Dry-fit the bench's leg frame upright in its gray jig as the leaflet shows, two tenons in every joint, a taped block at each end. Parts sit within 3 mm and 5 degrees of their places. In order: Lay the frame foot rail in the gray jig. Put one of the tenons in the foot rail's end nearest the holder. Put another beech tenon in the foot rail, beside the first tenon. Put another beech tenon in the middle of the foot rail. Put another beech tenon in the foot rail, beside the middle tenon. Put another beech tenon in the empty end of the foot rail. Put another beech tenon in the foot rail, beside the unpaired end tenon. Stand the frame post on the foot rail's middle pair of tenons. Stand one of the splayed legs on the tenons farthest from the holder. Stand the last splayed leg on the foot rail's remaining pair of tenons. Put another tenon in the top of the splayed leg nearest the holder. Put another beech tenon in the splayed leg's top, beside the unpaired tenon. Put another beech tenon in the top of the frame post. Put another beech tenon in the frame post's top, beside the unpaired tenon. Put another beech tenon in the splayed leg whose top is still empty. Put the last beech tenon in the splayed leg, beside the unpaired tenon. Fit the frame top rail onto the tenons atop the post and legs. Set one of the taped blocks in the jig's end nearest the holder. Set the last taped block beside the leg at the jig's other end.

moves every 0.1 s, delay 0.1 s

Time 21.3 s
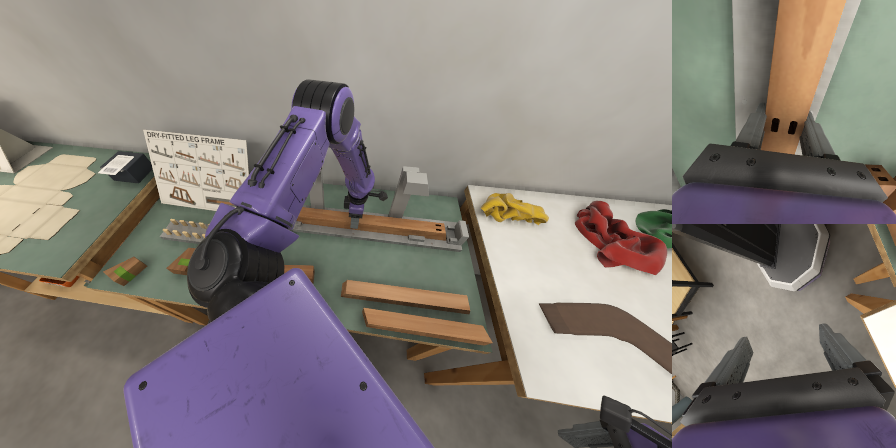C554 R593628223468593480548534581094e603551154 L517676383499600500486500401047e494549347 E552554

hold
hold
L500500499500500500520
hold
hold
hold
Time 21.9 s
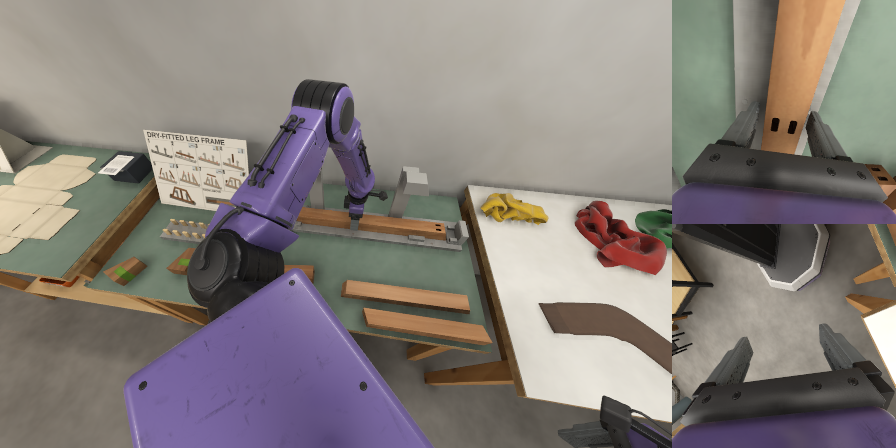C554 R593628223468593480548534581094e603551154 L518676383500600500486500401067e494549347 E552554

L500495500
L500484500
L498471498500501501500
L493462493501505504500
L480461485503512509500
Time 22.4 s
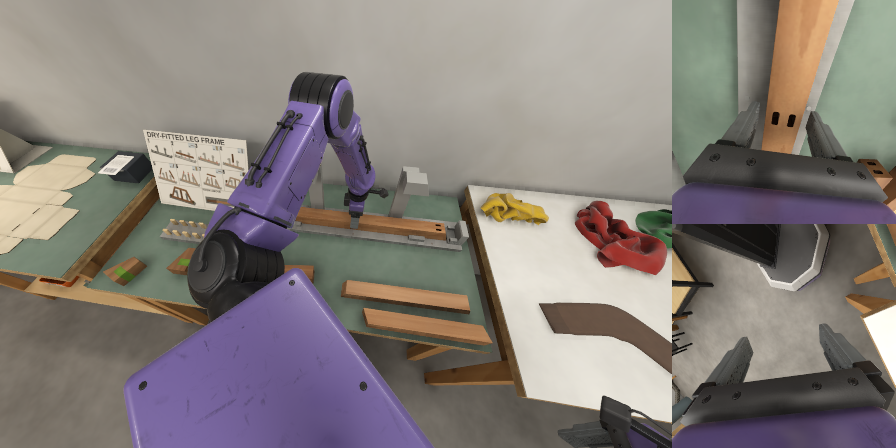C554 R593628223468593480548534581094e603551154 L517671383499600500485500401067e493546346 E552554

L459467475505522516500
L439477468506530522495
L422485468506534524500e527474464
L412492472504533523493
L408496477502531520500
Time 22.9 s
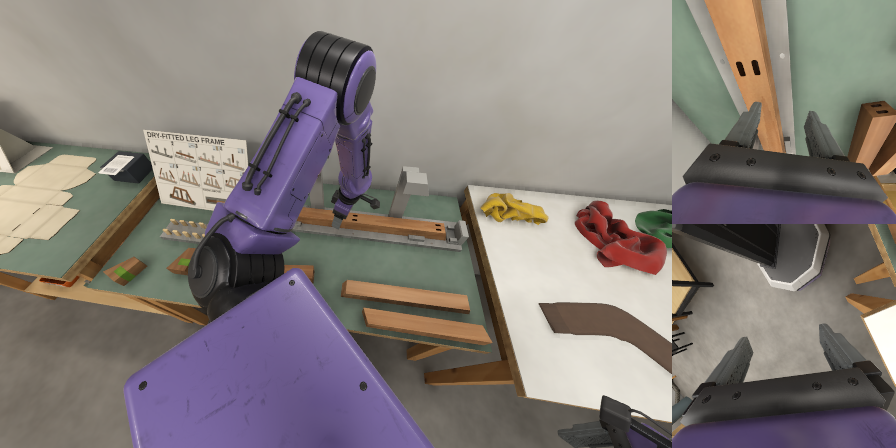C554 R593628223468593480548534581094e603551155 L499661373479597510455500411055e499532335 E552554

L407499482500529517494
L406501486499527515500
L407501489498525513495
L407501491498523511500
L408501494497523509494e516545516
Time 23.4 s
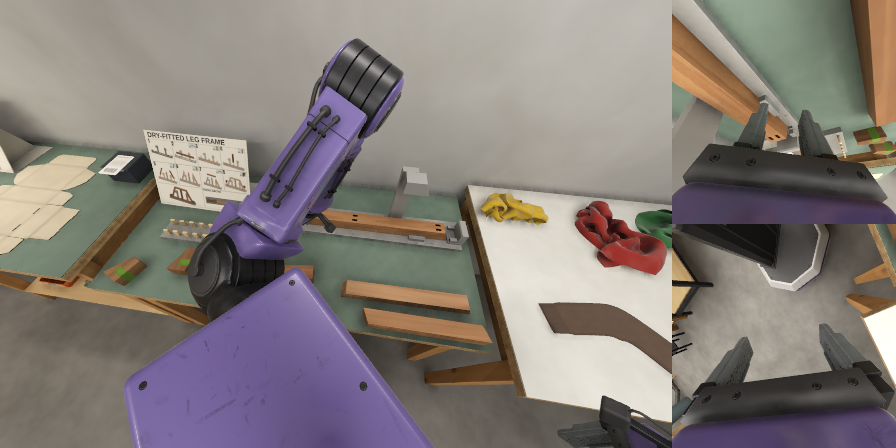C554 R593628223468593480548534581094e603551154 L463661367465591521427487433044e507534330 E552554

L408501496497522507500e508554524
L409502498497522505495e494558533
L409501500497521503500e476557540
L409501502498521501500
L408500503498521500500
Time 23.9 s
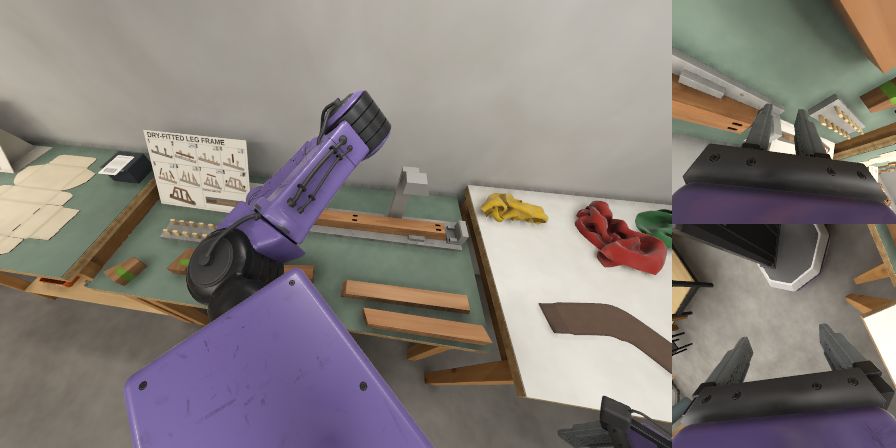C554 R593628223468593480548534581094e603551154 L428662366466590528412480458033e508552340 E552554

L408500503498521498500
L409500504498522496500
L410500504499522494500
L411501503499523492500
L414503501499523490500
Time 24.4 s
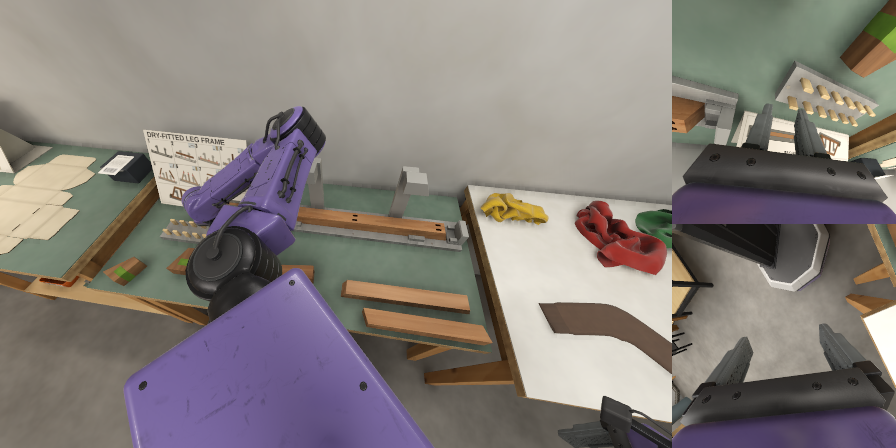C554 R593628223468593481548534581094e603551154 L394662368480592534402484486033e480566355 E552554

L421507499498522488500
L435512497499519488500
L456519497499513491500
L476520497500508494500
L490515499
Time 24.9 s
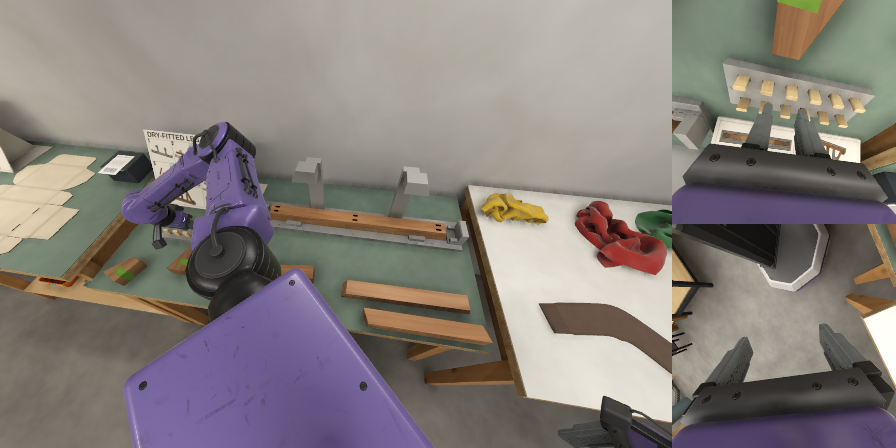C554 R593628223468593481548534581094e603551154 L368667367502594534401498511033e442573353 E552554

hold
hold
hold
hold
hold
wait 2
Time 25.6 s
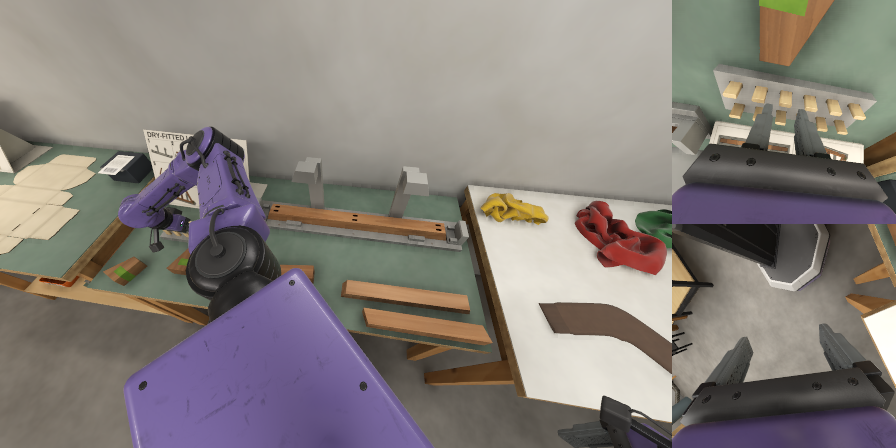C554 R593628223468593480548534581094e603551154 L366670367504594534401500513033e435574350 E552554

hold
L500500501
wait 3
L499508500
L499515500
L499521500
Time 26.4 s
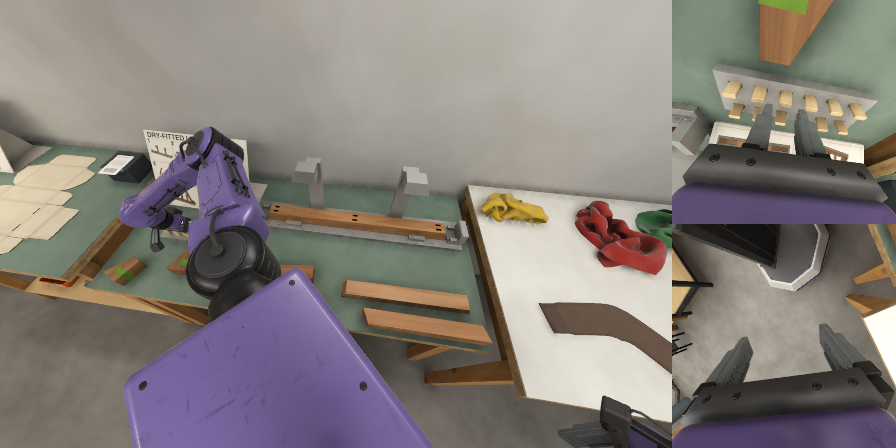C554 R593628223468593480548534581094e603551154 L366671367504594534401500513033e435574350 E552554

L500522500
L500516500
L501509500500501500467
hold
hold
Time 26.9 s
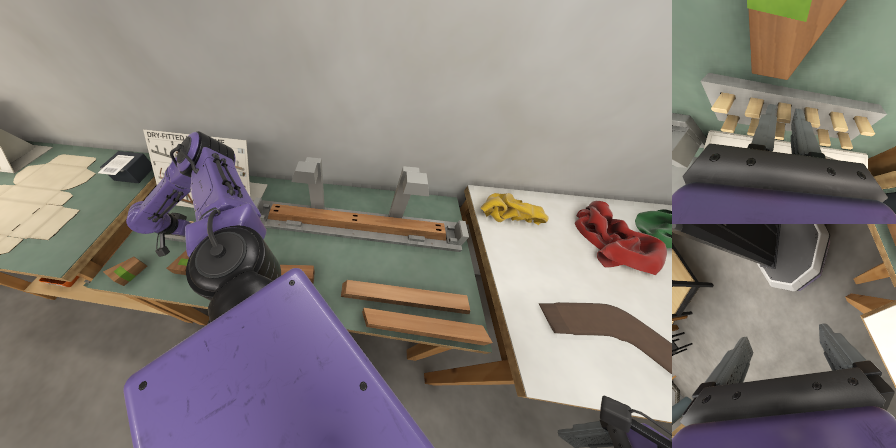C554 R593628223468593480548534581094e603551154 L366677367505594535401500514017e431575348 E552554

hold
L500498500
L500488500
L501474500
L508462503499500500500
L519456506498500499500
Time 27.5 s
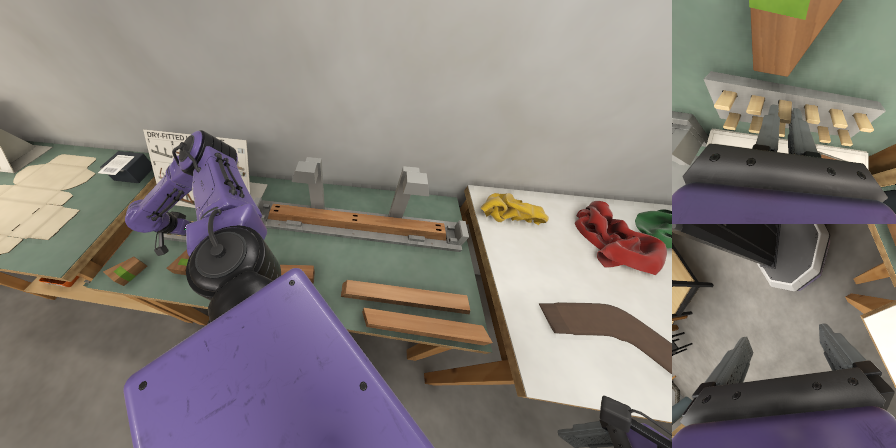C554 R593628223468593480548534581094e603551154 L366675367505594534401500514018e433575349 E552554

L539459514497500498500
L559465521496501497500
L575471527496501497500e574483514
L583474530496501497500
L585476531
